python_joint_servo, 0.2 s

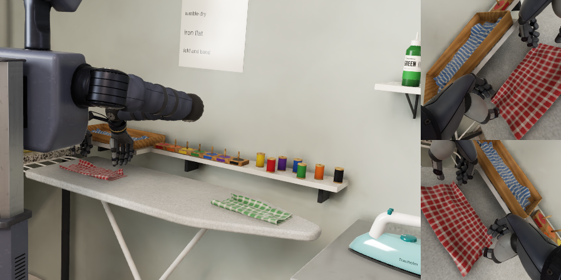R joints 78 24 -97 107 -133 74 -103, 489 -2 935, -13 -3 -99, 96 25 -13, 32, tips 15 24 125, 21 70 126, 4 70 126, -13 70 122, -28 72 110. L joints 57 51 -69 107 56 -64 28, 530 192 935, -12 6 -99, -89 45 13, 32, tips 15 -23 124, 21 -70 125, 4 -70 125, -13 -71 122, -27 -73 109. Torso joints 760. Base. Camera -1115 -972 1403, 92 34 -19, 36 -93 7
right.servo_j([1.355, 0.413, -1.696, 1.868, -2.328, 1.285, -1.797])
right.gripper.move(0.032)
right.move_thumb(0.015, 0.024, 0.125)
right.move_index(0.021, 0.070, 0.126)
right.move_middle(0.004, 0.070, 0.126)
right.move_ring(-0.013, 0.070, 0.122)
right.move_little(-0.028, 0.072, 0.110)
left.servo_j([0.993, 0.896, -1.198, 1.863, 0.978, -1.116, 0.485])
left.gripper.move(0.032)
left.move_thumb(0.015, -0.023, 0.124)
left.move_index(0.021, -0.070, 0.125)
left.move_middle(0.004, -0.070, 0.125)
left.move_ring(-0.013, -0.071, 0.122)
left.move_little(-0.027, -0.073, 0.109)
torso.move(0.760)
base.move(0.000, 0.000, 0.000)

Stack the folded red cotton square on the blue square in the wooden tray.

right.servo_j([1.357, 0.416, -1.699, 1.933, -2.371, 1.313, -1.748])
right.move_index(0.021, 0.069, 0.126)
left.servo_j([0.968, 0.945, -1.184, 1.948, 0.949, -1.097, 0.530])
